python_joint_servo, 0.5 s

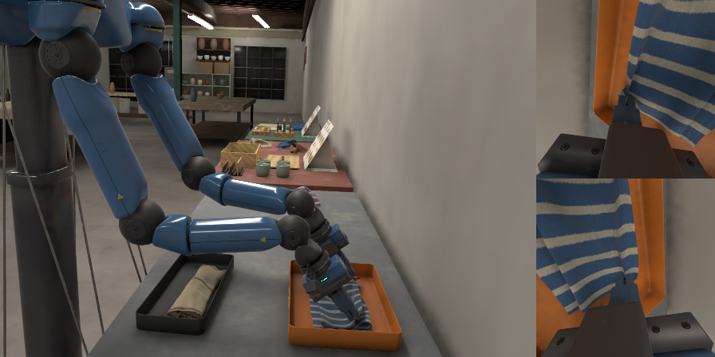R joints -1 16 79 0 -57 -89, 672 -206 840, 62 1 -79, 79 1 62, 3. L joints -25 28 62 -19 -56 -59, 690 0 844, 62 1 -79, -79 0 -62, 2. Torso joints 699. Base. Camera 525 -1134 1342, -5 97 -22, 100 6 4
right.servo_j([-0.019, 0.278, 1.386, -0.007, -1.000, -1.558])
right.gripper.move(0.003)
left.servo_j([-0.431, 0.486, 1.078, -0.326, -0.972, -1.035])
left.gripper.move(0.002)
torso.move(0.699)
base.move(0.000, 0.000, 0.000)

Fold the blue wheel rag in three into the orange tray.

right.servo_j([-0.019, 0.290, 1.350, -0.012, -0.977, -1.552])
right.gripper.move(0.006)
left.servo_j([-0.427, 0.506, 1.021, -0.332, -0.936, -1.025])
left.gripper.move(0.000)
